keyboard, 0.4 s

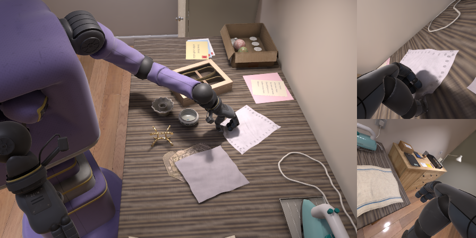R -223 557 230, 0 100 0, 55 0 -84, 83, tips 17 -11 104, 26 92 107, 7 92 107. L 176 826 728, -2 100 0, -97 -2 -22, 25, tips 17 -19 106, 26 -60 106, 7 -60 106. Camera 841, 0 73 68, 100 0 0

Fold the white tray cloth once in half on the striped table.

L> r1 x25 thumb 2 -23 -7 index 0 15 -6 middle 0 9 -2
